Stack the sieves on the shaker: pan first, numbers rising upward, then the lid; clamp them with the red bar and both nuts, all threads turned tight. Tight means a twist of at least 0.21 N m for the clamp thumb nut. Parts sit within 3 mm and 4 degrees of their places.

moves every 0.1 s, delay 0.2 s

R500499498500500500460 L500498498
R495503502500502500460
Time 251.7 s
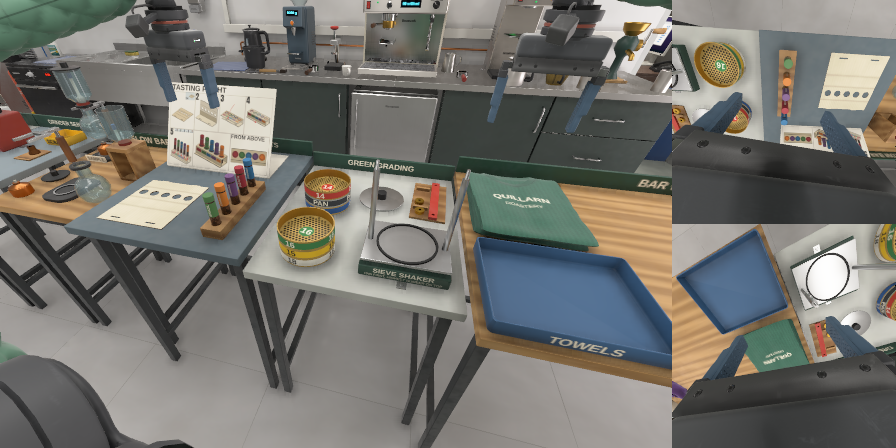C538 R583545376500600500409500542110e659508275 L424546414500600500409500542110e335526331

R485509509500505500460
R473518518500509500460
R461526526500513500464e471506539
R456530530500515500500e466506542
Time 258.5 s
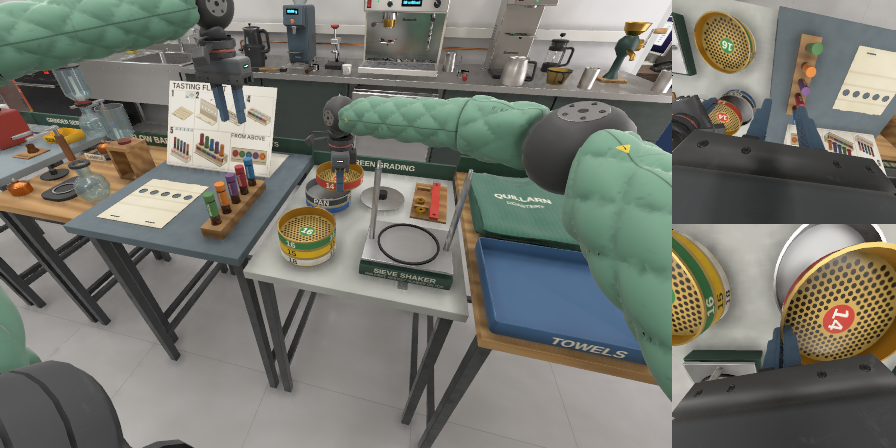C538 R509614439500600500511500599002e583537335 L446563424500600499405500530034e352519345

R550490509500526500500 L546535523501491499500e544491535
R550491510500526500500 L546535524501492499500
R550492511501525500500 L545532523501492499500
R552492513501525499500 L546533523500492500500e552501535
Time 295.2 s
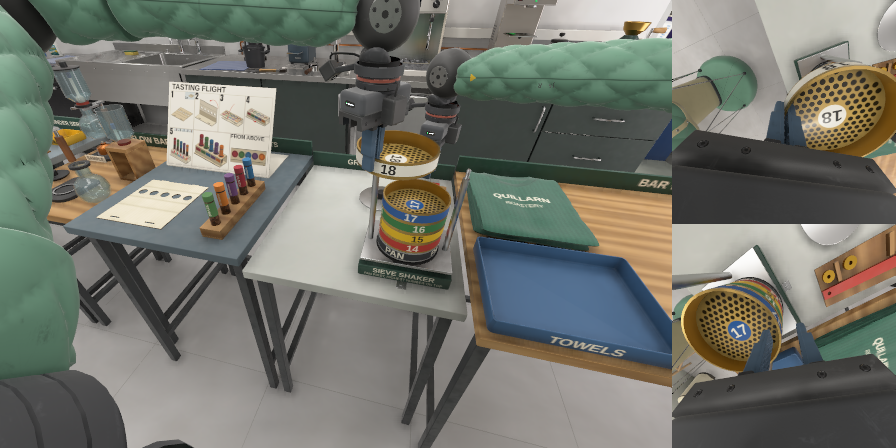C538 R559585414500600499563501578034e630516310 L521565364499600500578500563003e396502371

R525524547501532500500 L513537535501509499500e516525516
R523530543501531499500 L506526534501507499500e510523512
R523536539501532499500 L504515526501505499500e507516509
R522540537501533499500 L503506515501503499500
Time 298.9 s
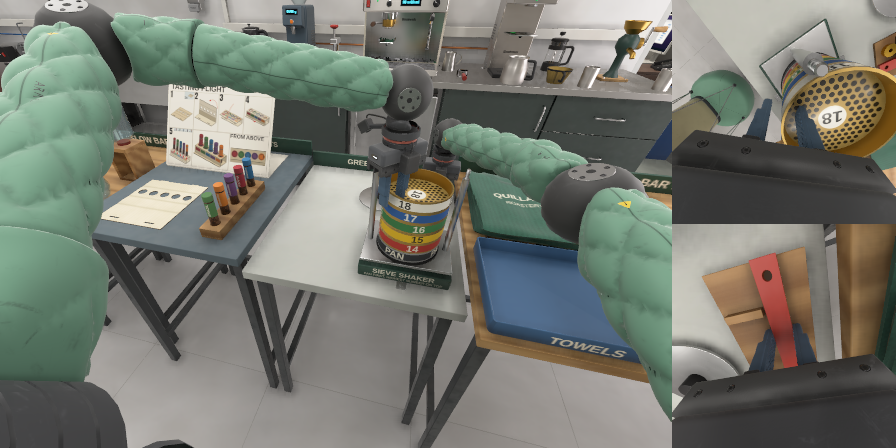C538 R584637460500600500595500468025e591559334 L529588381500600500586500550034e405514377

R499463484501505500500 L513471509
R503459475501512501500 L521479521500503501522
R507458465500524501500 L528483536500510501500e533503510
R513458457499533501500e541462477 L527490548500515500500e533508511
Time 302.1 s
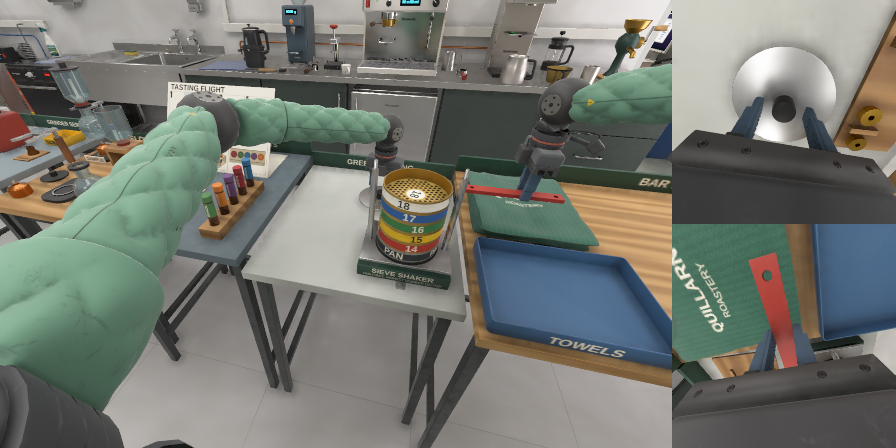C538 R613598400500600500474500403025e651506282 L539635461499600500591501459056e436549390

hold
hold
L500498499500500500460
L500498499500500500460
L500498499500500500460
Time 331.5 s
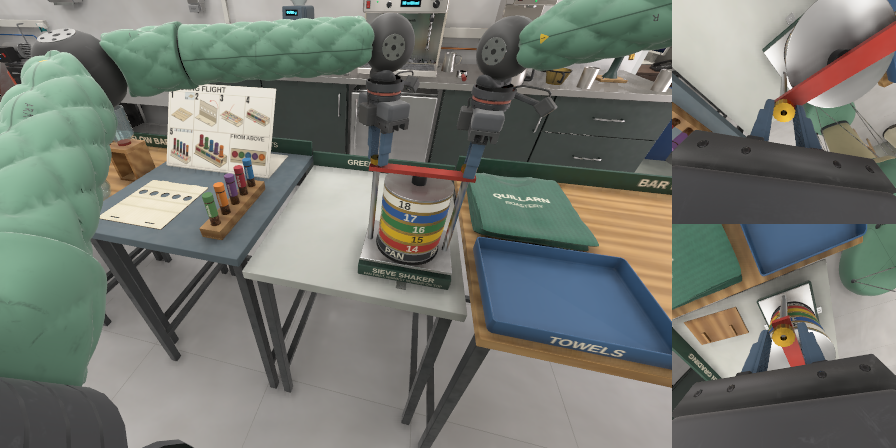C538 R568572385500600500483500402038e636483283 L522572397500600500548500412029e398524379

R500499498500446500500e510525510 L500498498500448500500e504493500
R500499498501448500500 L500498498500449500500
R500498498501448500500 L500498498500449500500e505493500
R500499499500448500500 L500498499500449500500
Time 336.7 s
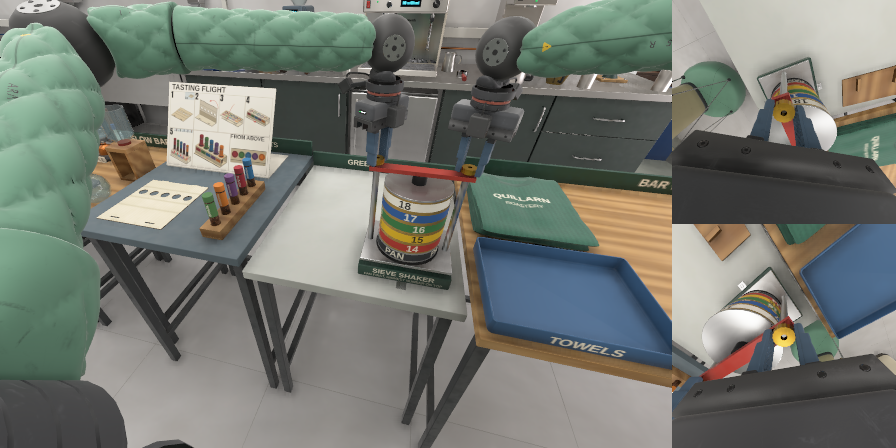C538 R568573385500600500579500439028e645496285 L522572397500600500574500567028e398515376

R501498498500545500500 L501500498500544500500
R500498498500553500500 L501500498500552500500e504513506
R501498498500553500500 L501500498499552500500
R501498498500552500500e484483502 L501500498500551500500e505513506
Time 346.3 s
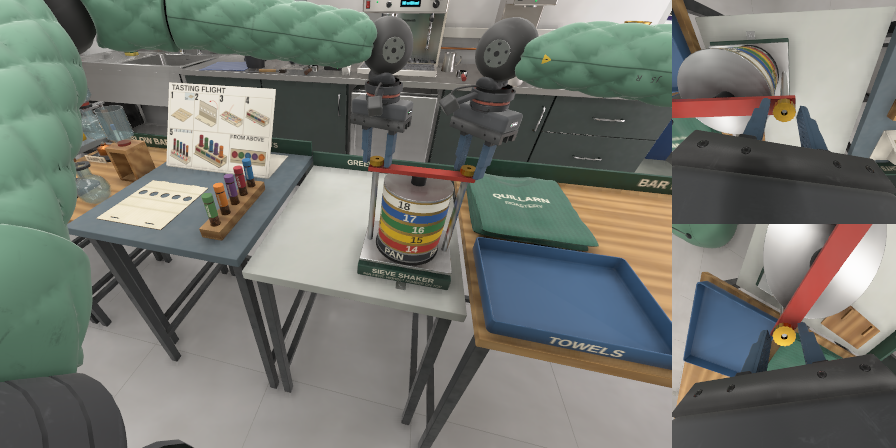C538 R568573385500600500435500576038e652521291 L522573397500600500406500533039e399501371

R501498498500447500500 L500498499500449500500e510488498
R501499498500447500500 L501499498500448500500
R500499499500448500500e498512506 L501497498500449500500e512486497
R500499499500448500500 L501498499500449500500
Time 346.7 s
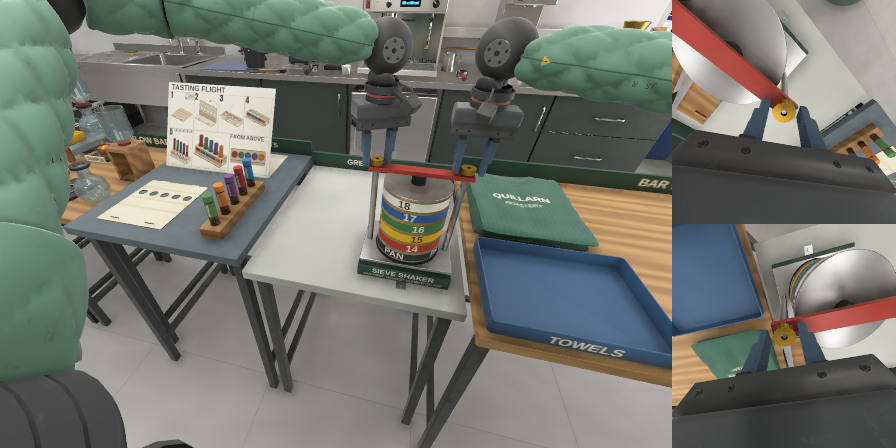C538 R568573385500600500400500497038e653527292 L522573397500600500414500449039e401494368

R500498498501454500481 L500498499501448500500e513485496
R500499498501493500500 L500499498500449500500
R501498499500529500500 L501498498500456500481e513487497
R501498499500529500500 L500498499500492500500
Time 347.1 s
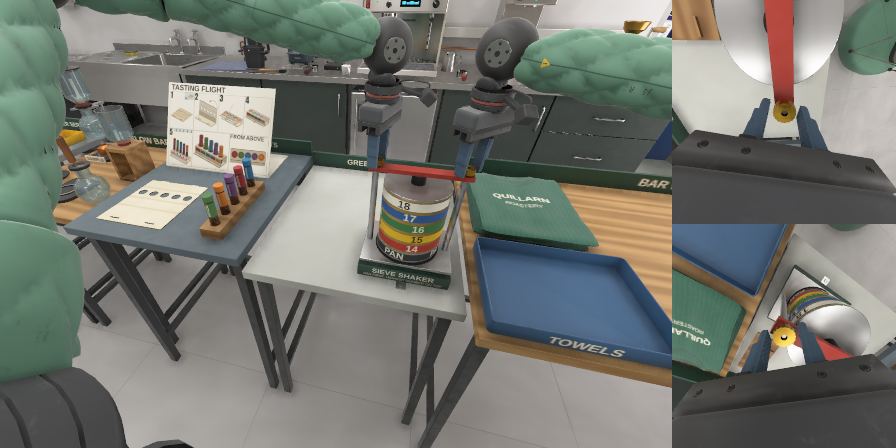C538 R567573385500600500407500463028e653529292 L522573397500600500474500403039e403487364

L500498499500532500500
L500499499500551500500e500522513
R501498499500501500500 L500499499500554500500
L500499499500554500500e501522513
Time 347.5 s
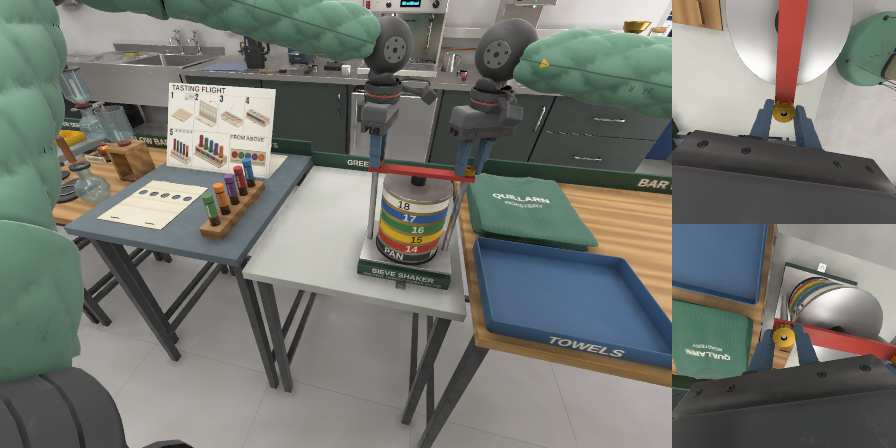C538 R567573385500600501402500480028e653528292 L522573397500600500442500418029e402490366

L500499499500555500500
L501499499500555500500e502519511
L501499499500554500500
L501499499500554500500e503518510
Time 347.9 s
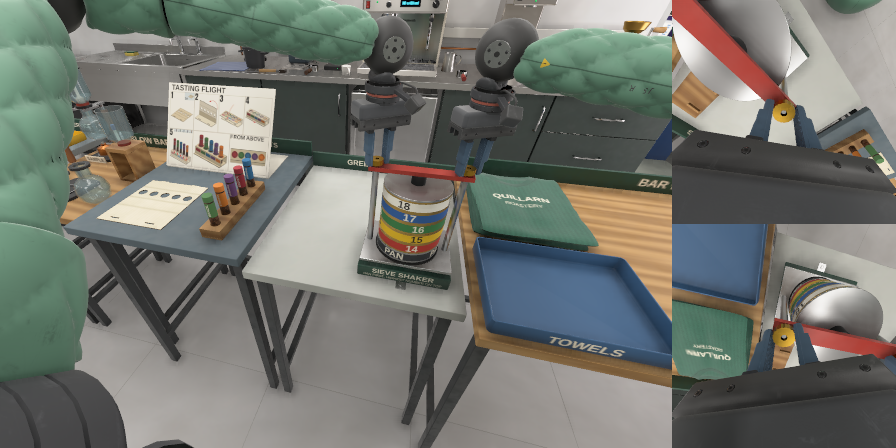C538 R567573385500600501402500480028e653528292 L522573397500600500401500486029e400497369

L501499499500556500500
L501499499500555500500e503518510
L501499499500554500500
L501499499500556500500e505517509
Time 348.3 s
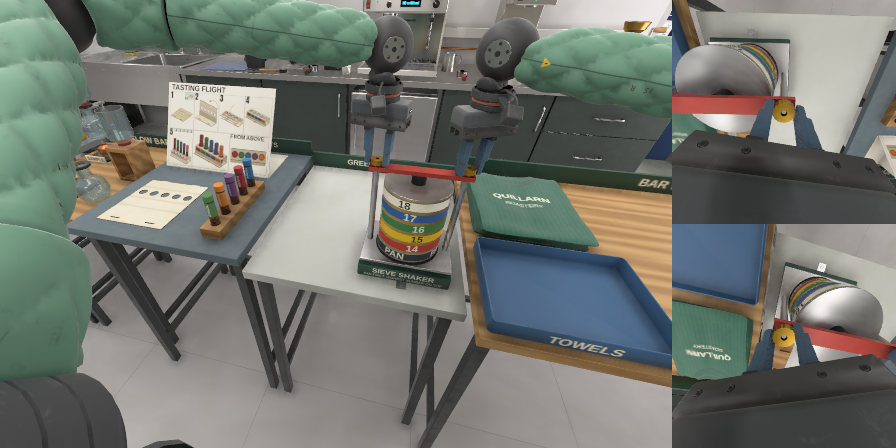C538 R568573385500600500402500480028e654528292 L522573397500600500421500562029e399504372

L502499499500555500500
L502499499500554500500e504515508
L502499499500556500500
L502499498500554500500e504515507
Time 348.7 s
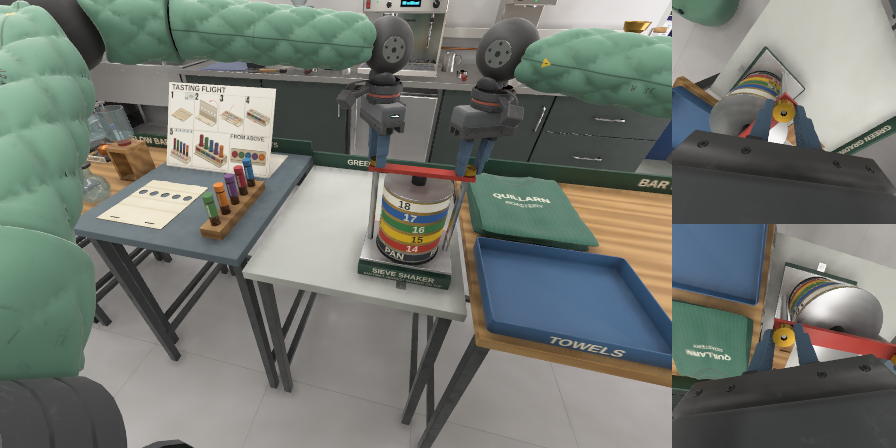C538 R568573385500600500402500480028e654528292 L522573397500600500492500600029e398509374

L502499498500555499500e504514506
L502499498500554499500
L502499498499554500500e504515507
L502499498499555500500
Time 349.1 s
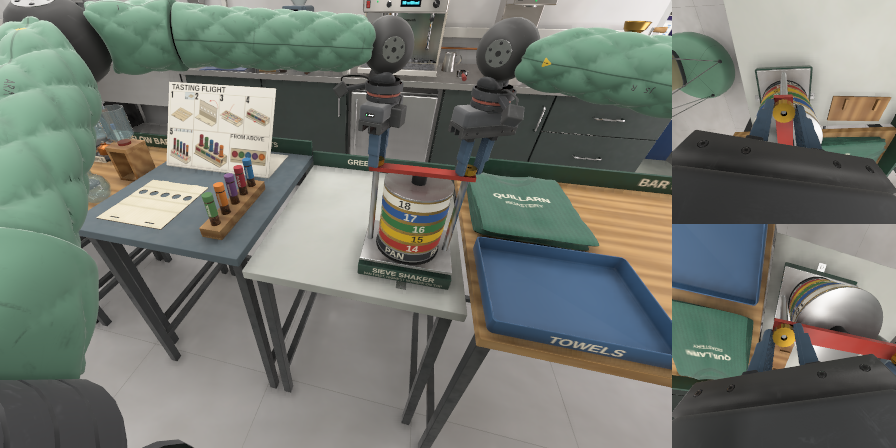C538 R568573385499600500402500480028e654528292 L522573397500600500574500567029e398514376

L502499498500554500500e503513506
L501499498500555500500
L501499497500555500500e505513506
L501499497500555500500
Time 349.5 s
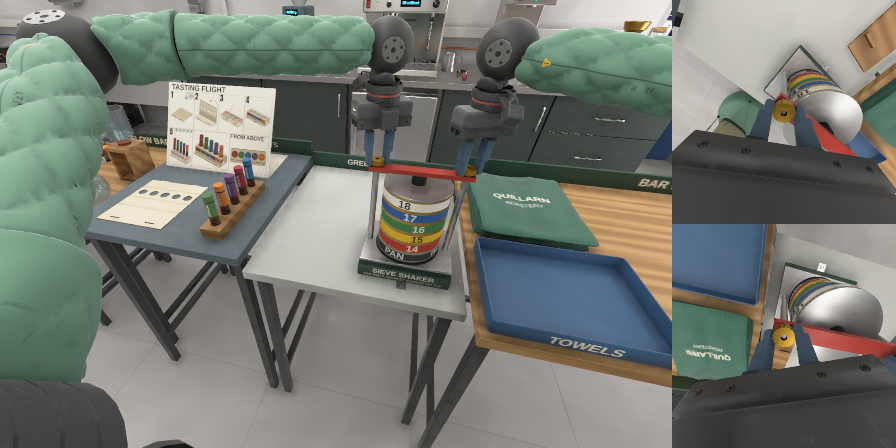C538 R568573385499600500402500480028e654528292 L522573397500600500600500503029e397519377

L501499497500556500500e506511505
L501499498500556500500
L501499499500552500500e506511505
L501499499500532500500
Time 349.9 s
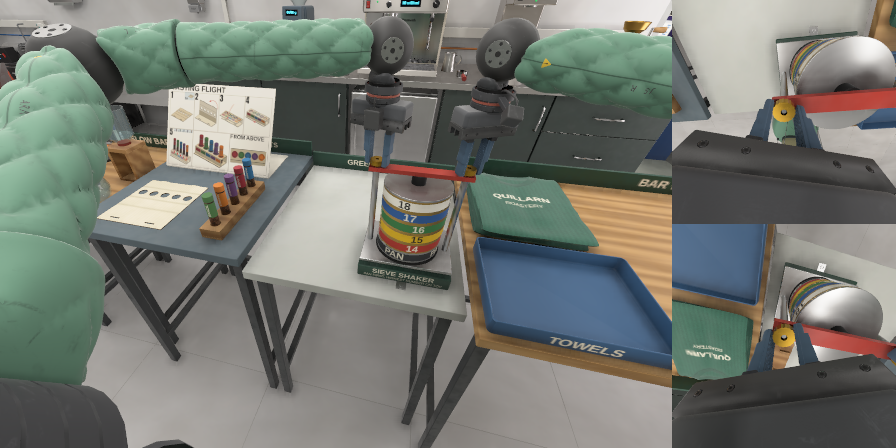C538 R568573385499600500402500480028e654528292 L522573397500600500570500429028e397523378

L501499498500514500500
hold
hold
R501498499500488499510 L501499498500502500517
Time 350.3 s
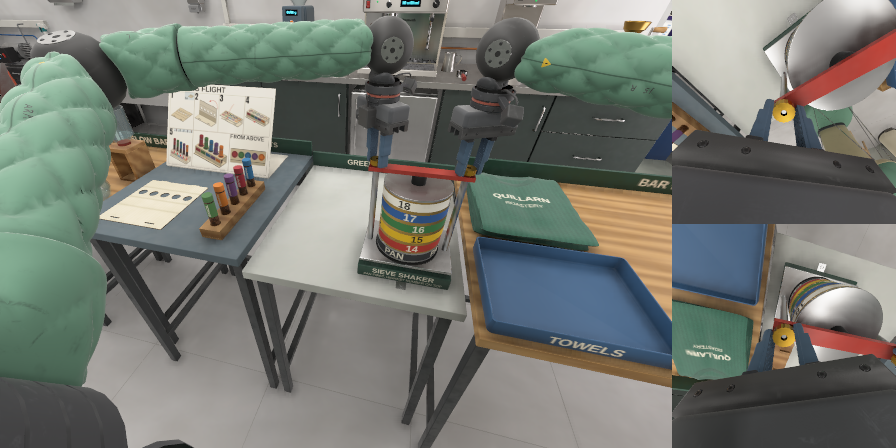C538 R567573385499600500402499480028e654528292 L522573397500600500549500413029e397524378

R501498499500481499492e497505505
R501498499500505500500 L501497498
R501498499500536500500e497496502 L500494498
R501498499500550500500 L500486499
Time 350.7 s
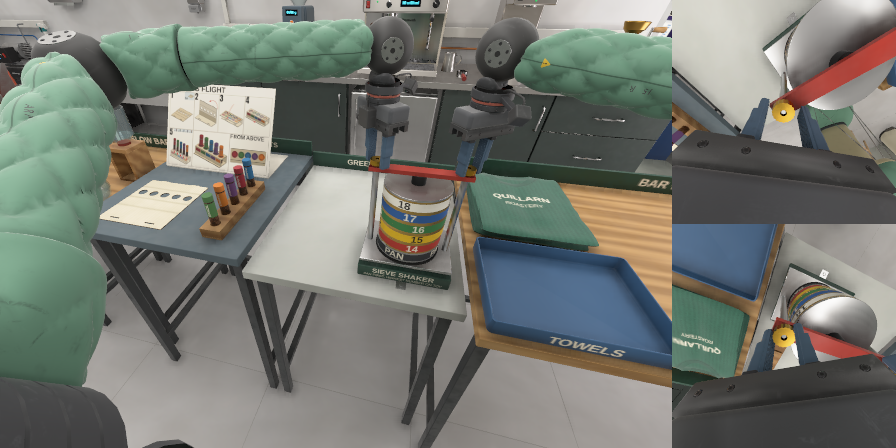C538 R567573385500600500404500473028e653529292 L522573397500600500548500412046e397524378

R501498499500553500490e496493502 L503480497501499499460
R501498499500554500500 L514480489504490492460
R501498499500553500500e495491502 L525485480507482484460
R501498499500554500500 L530493476508478480460
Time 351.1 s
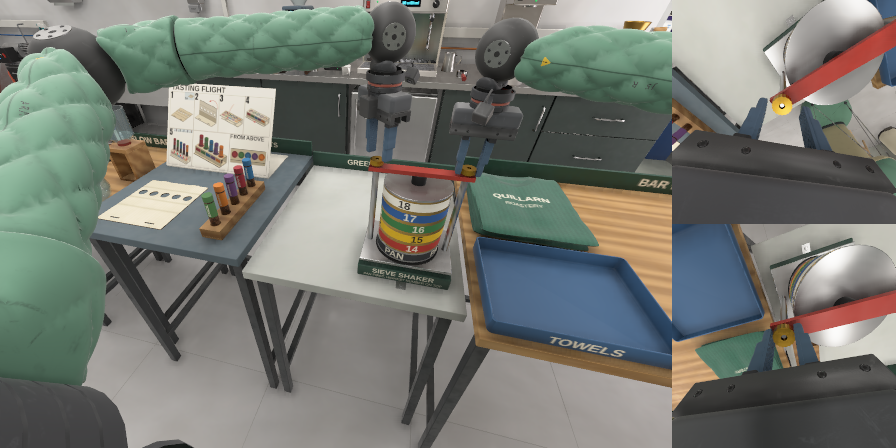C538 R567573385500600500417500556027e653524291 L526566394509600505556499417031e397522378

R501498499500554500500 L532501475507477478480e497505500
R501498499500554500500 L532511475505478477500
R501498499500553500500e495491502 L529517477504481478500
R501498499500553501500 L518523485502489486500
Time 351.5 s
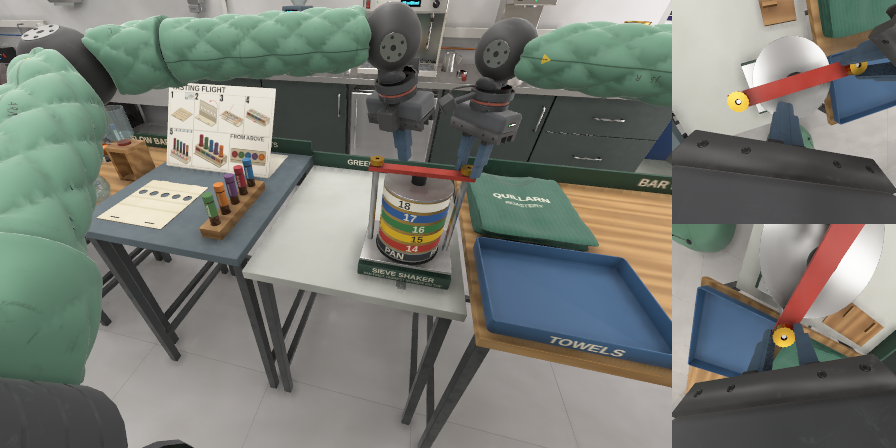C538 R567573385500600501474499597027e652519290 L538567385533592519576486437000e394523377

R502498498500551501500e495490501 L507526493501496495500
R502498498500532500500 L502523498
R501498498500512500500 L500518499
L500513499
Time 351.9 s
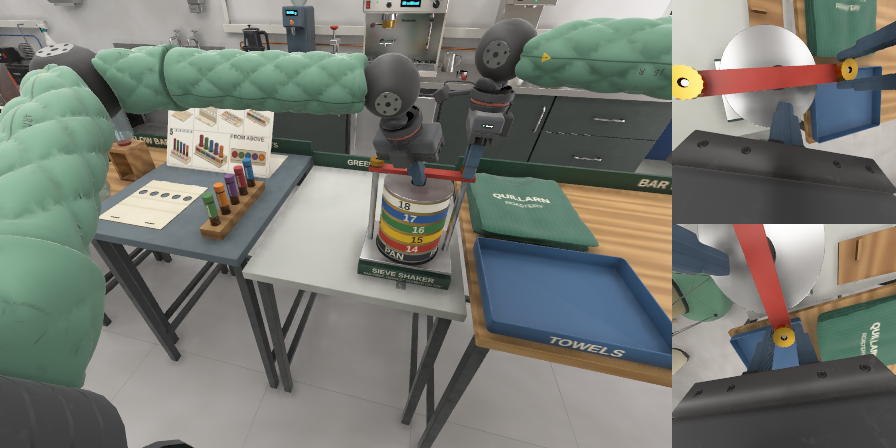C538 R567573385500600501538499592027e651514289 L543578381542587525580477445000e395529379

L500511498
L501512498
L501516498
hold
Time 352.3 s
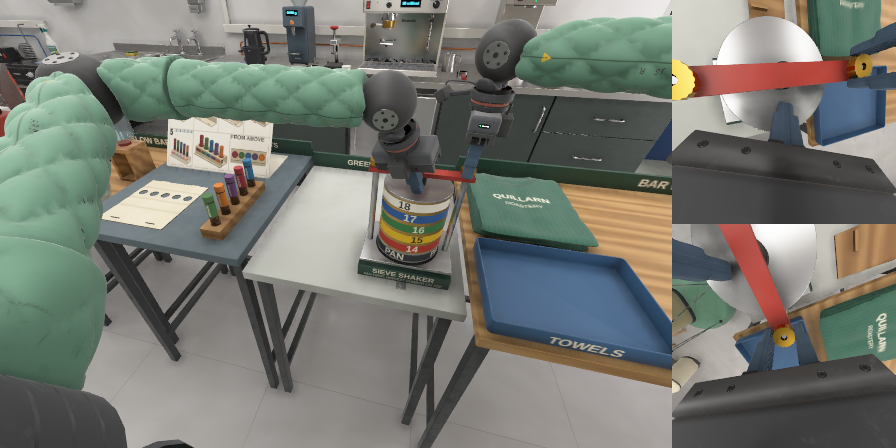C538 R568574385500600501540499591027e651514289 L543581381543587526580477444000e394531379

hold
R501498498499523500500 L501519498
R501498498499545500500 L501522498
R501498498499552500500e493486500
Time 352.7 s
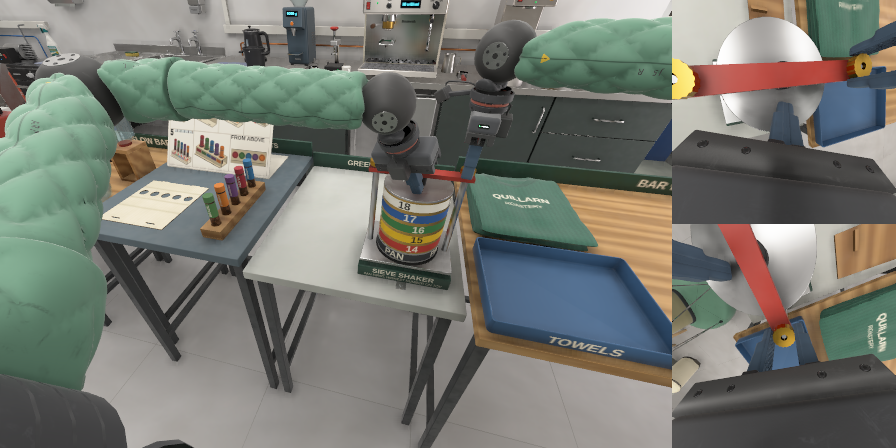C538 R568574386500600501553499585027e651513290 L543581382543586527580477444000e394532380

R501498498499554500500 L501523499
R501498498499555501500
R501498498499556501500
R501498498499555501500e492484499
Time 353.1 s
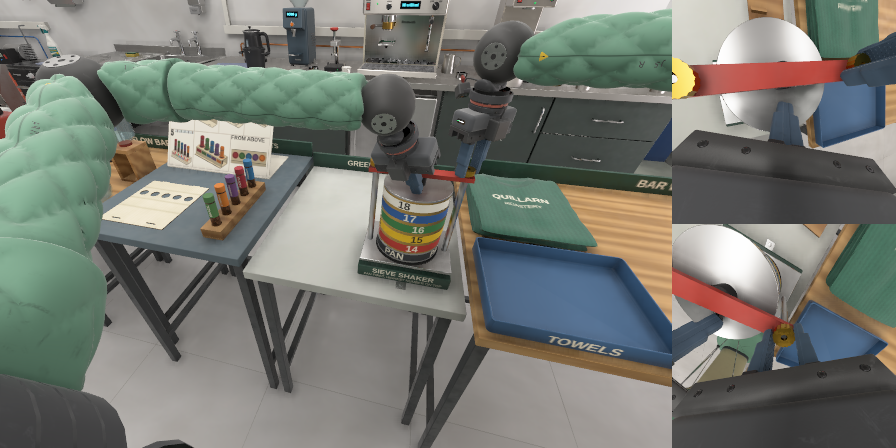C538 R568574386500600501599500513027e649507289 L543581382544586527580477444000e394532380

R501498498500554501500
R501498498500556500500
R501498498499555500500
R501498498499554501500e489482499
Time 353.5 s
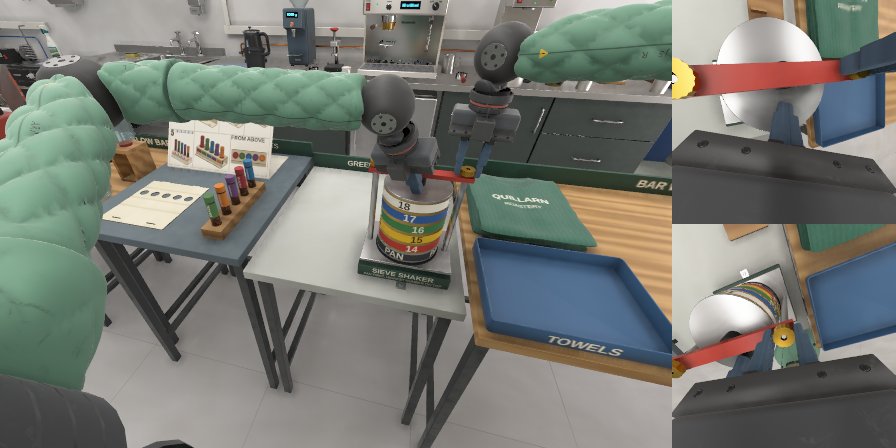C538 R568574386500600501584501445027e646499288 L543581382544586527580477444000e394532380

R501498499500556500490
R501498499500555500490
R501498498500555500490
R502498498500554500500e484480499
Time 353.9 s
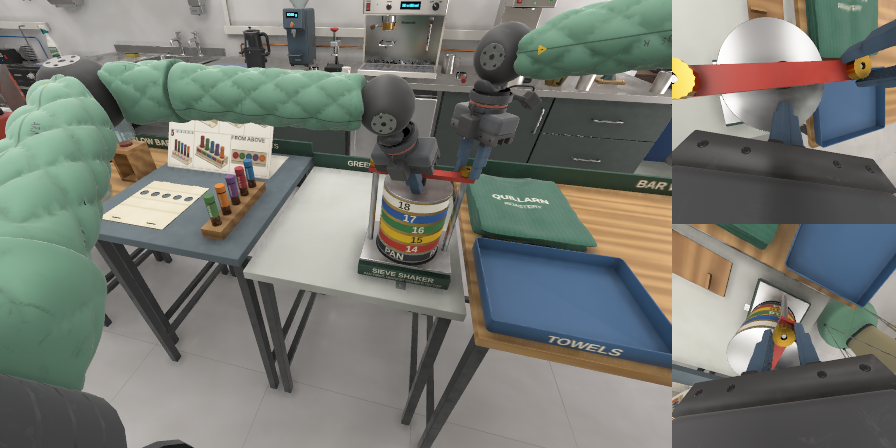C538 R568574386500600501519501402029e641491287 L543581382544586527580477444000e394532380

R501498498500551500500
R500498498500533500500
R500498499500513501500
hold
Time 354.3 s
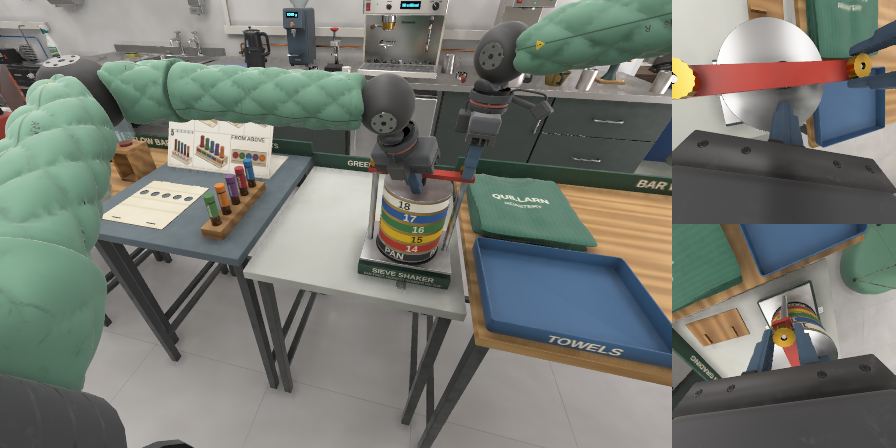C538 R568574386501600501455501411029e636483285 L543581382544586527580477444000e394532380

hold
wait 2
R501497498500501500531 L501510498e506502503
R501495498 L501498498e506497502
R501485498 L501487498e505495501
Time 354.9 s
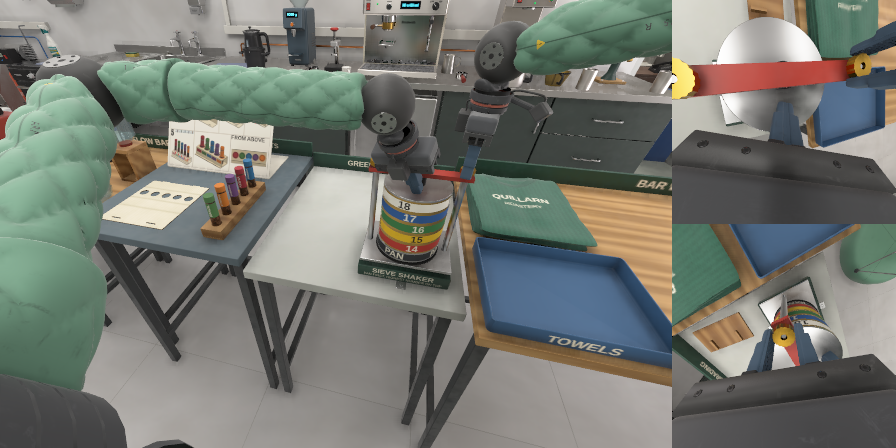C538 R568574386500600501453500412028e636483285 L543581382543586526580477444000e394531380

R501474497 L500474498e503490499
R501470494 L497460494e500483496
R503471492 L494451490500500500540
R506470488 L487450483500500500540
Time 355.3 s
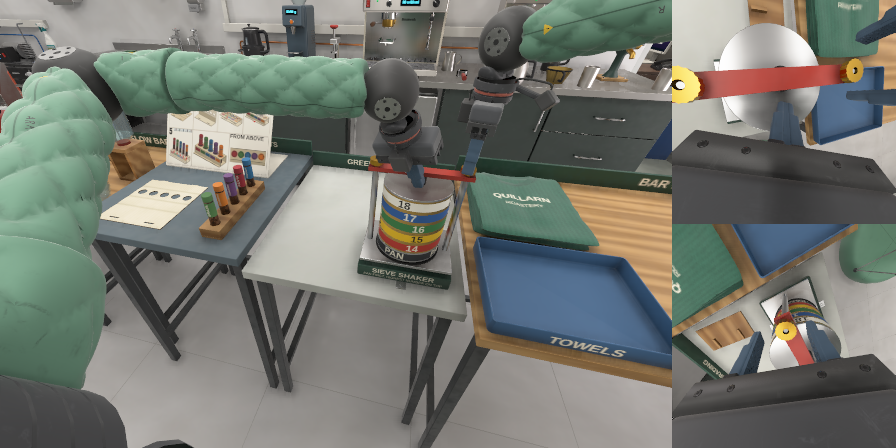C538 R568567385500600501452500412059e635479279 L542574381542587525580477445000e394525377

R510469484 L481453477500500500540
R512473482 L478464474500500500539e484488489
R511479482 L479476475e485492490
R509486487 L485486483
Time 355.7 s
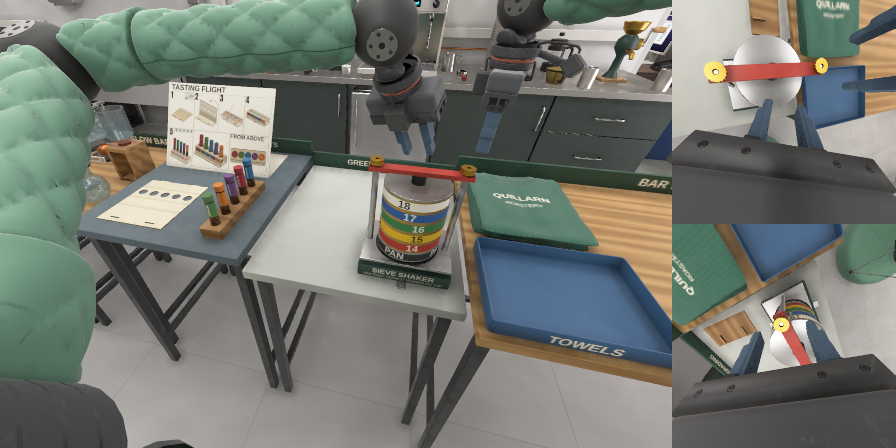C538 R571552379500600501452501412059e638474272 L534552372542587525580477445060e387518373

R505493492 L491493489
R503498496 L496497495
hold
hold
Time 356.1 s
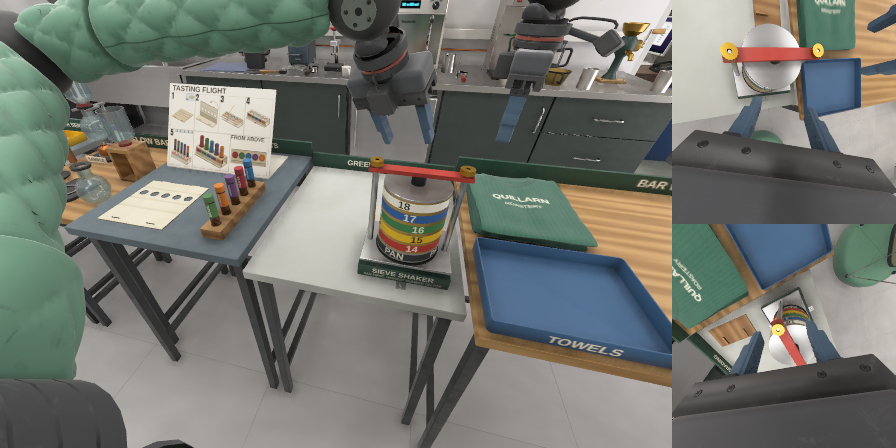C538 R574549375500600501452501412059e640473268 L529548368542587525580477445060e383517371

hold
hold
hold
hold
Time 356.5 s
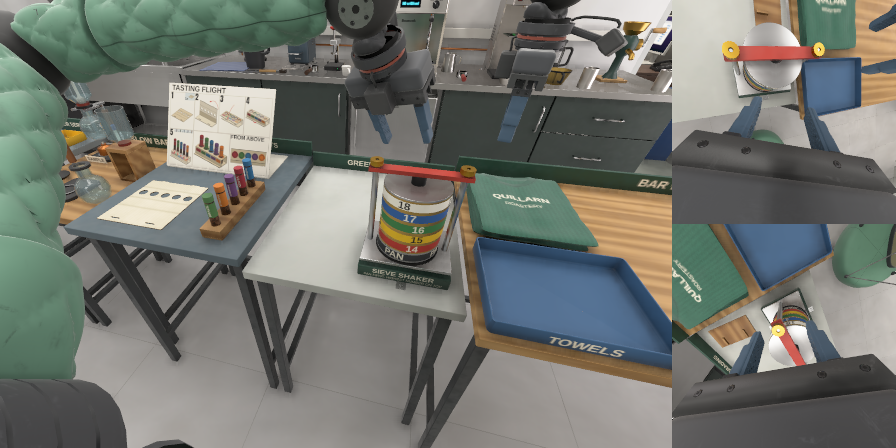C538 R574549375500600501452500412059e640473268 L529548367542587525580477445060e383517370

R500500499
hold
hold
hold
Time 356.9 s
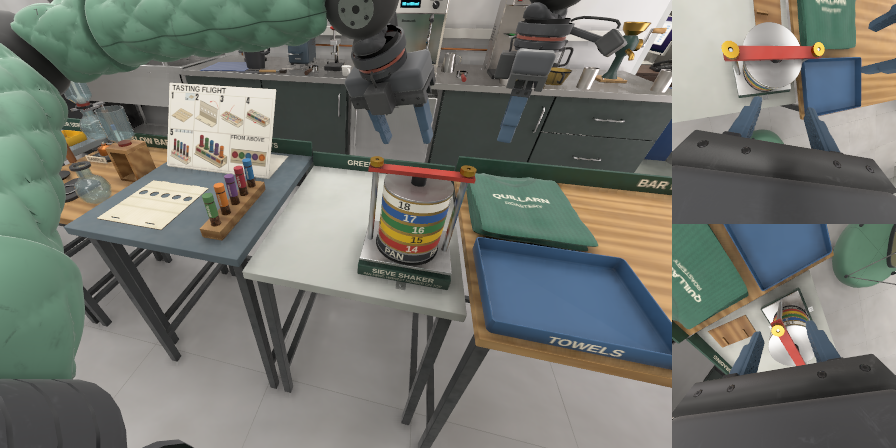C538 R574549375500600501452500412059e640473268 L529548367542587525580477445060e383517370

hold
hold
hold
hold
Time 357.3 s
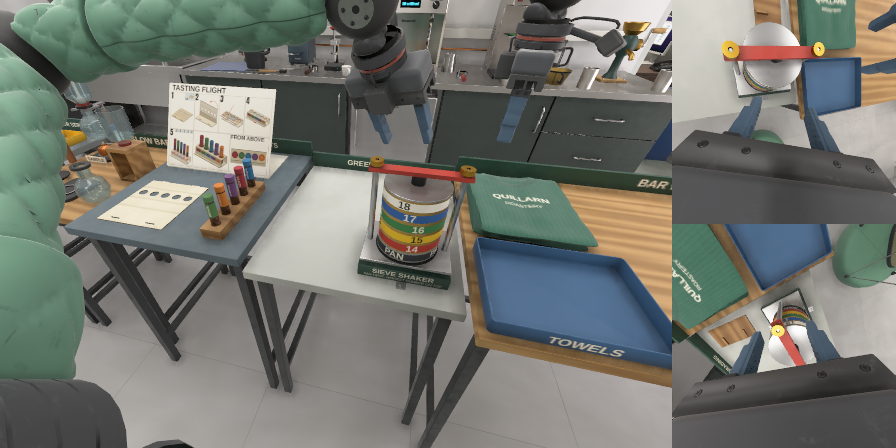C538 R574549375500600501452500412059e640473268 L529548367542587525580477445060e383517370

hold
hold
hold
hold
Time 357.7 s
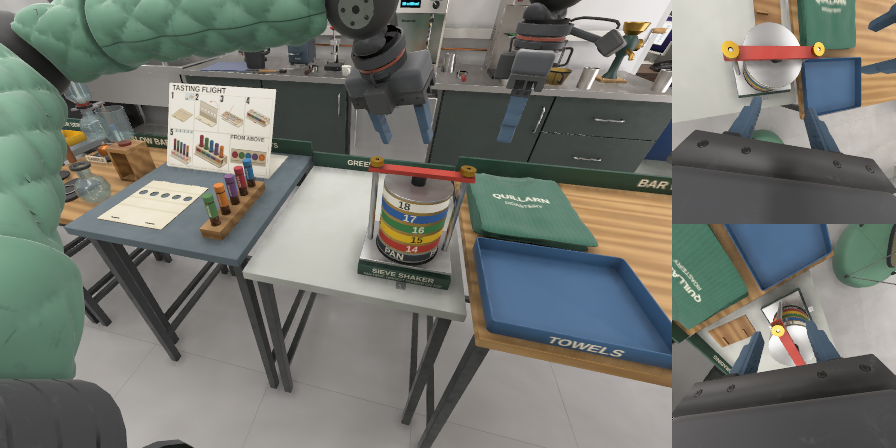C538 R574549375500600501452500412059e640473268 L529548367542587525580477445060e383517370

done
